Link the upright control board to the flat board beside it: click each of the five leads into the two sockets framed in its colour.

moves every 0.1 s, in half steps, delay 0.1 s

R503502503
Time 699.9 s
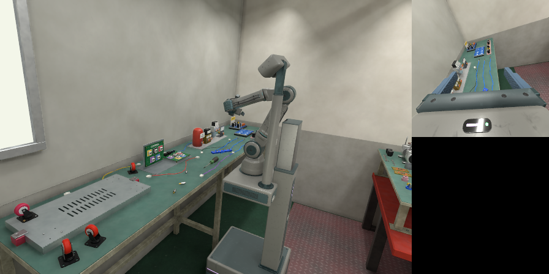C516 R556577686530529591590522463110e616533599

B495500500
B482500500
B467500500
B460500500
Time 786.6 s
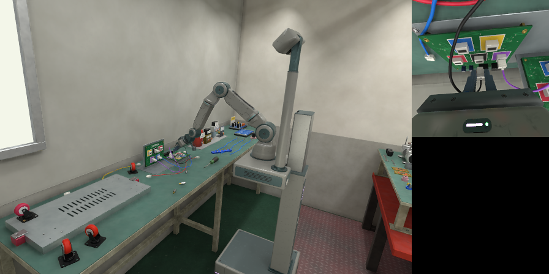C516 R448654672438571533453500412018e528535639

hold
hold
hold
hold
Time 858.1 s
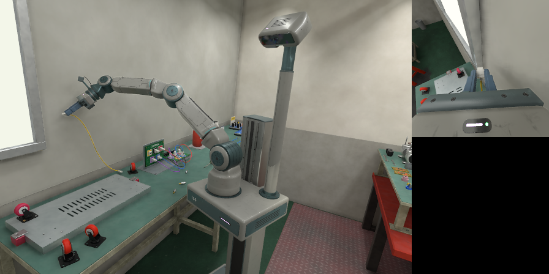C516 R340563529434558452441500580018e466536543

R591464534496496504500
R601460538496496504500
R605462539496494504500
R604466543496494504500e595468530
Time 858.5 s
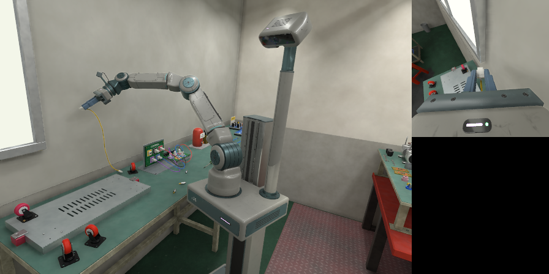C516 R360555537433554449439500579018e486526550

R603472548496492504500e590478528
R604476552494492503500e586484524
R604480552496490502500e583490522
R603480553497490503500
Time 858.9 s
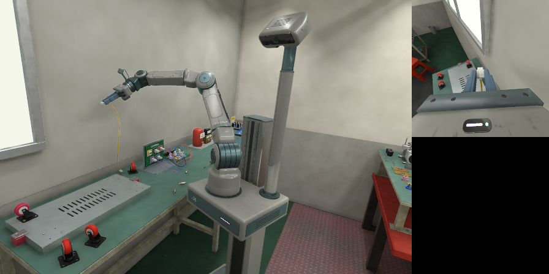C516 R381550547434550444435500576018e505521555

R604482552496490504500
R607484549
R610486543496494502500e581494503
R612490535e582494496
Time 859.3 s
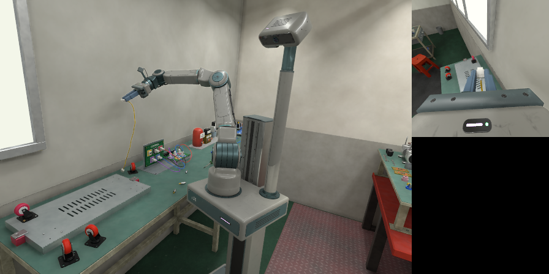C516 R402547557436548440432500573018e521519557

R615494529499496501500
R614496523
R610498516
R593500514499498499500e563492476
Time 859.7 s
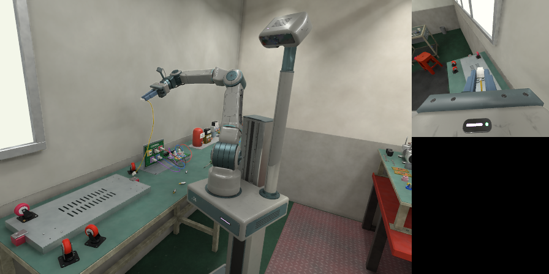C516 R426546563436547439431499572018e538516551

R571498511e547498484
R544498508
R523500505
R510500501
